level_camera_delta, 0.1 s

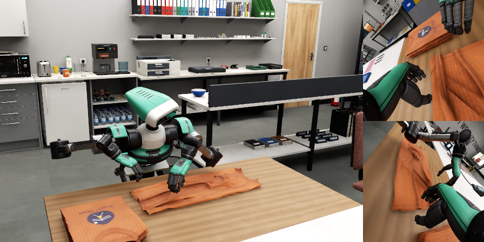R -236 710 1552, 7 100 0, 100 -7 2, 49, tips 15 15 124, 21 79 125, 4 79 125, -12 80 121, -27 81 109. L -14 717 1480, 3 100 2, 66 -3 75, 49, tips 15 -15 124, 21 -79 126, 4 -79 125, -13 -80 122, -27 -82 109. Base. Camera 819, 0 26 97, 100 -1 0

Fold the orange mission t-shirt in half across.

R503510514500486499501t500500500i500500500m500500500r500500500l500500500 L466509483500514499499t500500500i500501500m500500500r500501500l500500500 B500500500
